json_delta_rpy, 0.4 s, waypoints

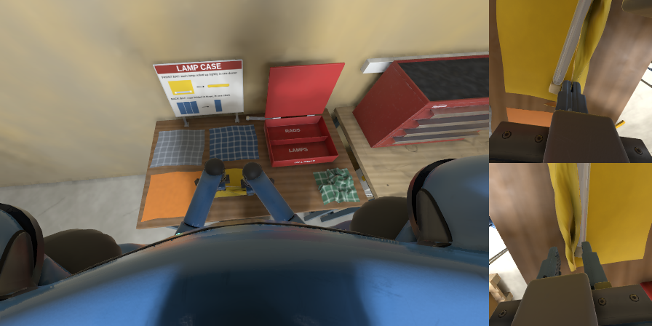R 347 -61 59, 0 0 -100, 100 0 0, 34. L 369 78 78, 0 0 -100, -100 0 0, 2. Base. Head -6 63. Camera 93 -6 859, 45 -5 -89, -10 -99 0

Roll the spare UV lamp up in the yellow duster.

{"right": {"position": {"x": 8.2, "y": 5.7, "z": -0.5}, "rotation": {"roll": 0.0, "pitch": -0.1, "yaw": 0.0}, "grip": 0.32}, "left": {"position": {"x": 0.0, "y": 0.0, "z": 0.1}, "grip": 0.00}, "base": {"forward": 0.1, "left": 0.0, "turn_left": 0.0}}
